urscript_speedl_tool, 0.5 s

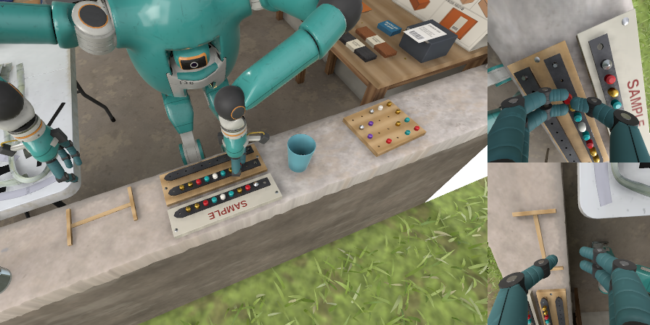R -462 556 380, 1 100 1, -35 -1 94, 33, tips 0 -25 145, 12 24 146, -12 24 147. L -47 636 433, 0 100 0, -6 0 -100, 2, tips 0 11 130, 12 -8 131, -12 -8 131. Base. Camera 679, -4 82 57, 100 5 0

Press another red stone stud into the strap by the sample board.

speedl(in_tool([0.000, 0.000, 0.000, 0.00, 0.00, 0.00]), a=5) # right
rq_move(189) # right
set_thumb([0.000, 0.000, 0.000]) # right
set_index([0.000, 0.000, 0.000]) # right
set_middle([0.000, 0.000, 0.000]) # right
speedl(in_tool([0.000, 0.000, 0.011, 0.00, 0.00, 0.00]), a=5) # left
rq_move(255) # left
set_thumb([0.000, 0.000, 0.000]) # left
set_index([0.000, 0.000, 0.000]) # left
set_middle([0.000, 0.000, 0.000]) # left
set_base([0.000, 0.000, 0.000])
